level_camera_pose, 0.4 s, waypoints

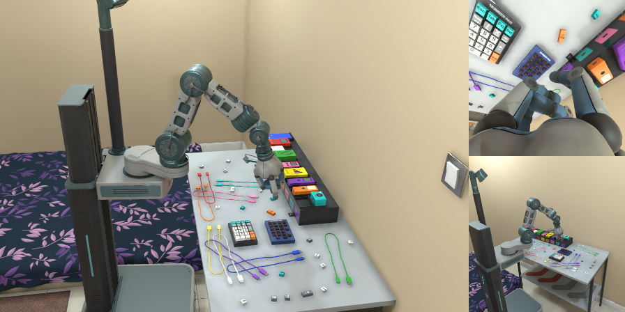R 167 959 1547, 25 97 3, 96 -25 13, 0, tips 0 21 129, 20 0 158, 0 -19 96, -20 0 158. Base. Camera 1115, 1 46 89, 100 -2 0
R542740637525597503596475513000t500500500i500500500m500500500r500500500 B500500500

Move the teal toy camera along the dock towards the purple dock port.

R531740663524597504595476519000t500507493m500495502
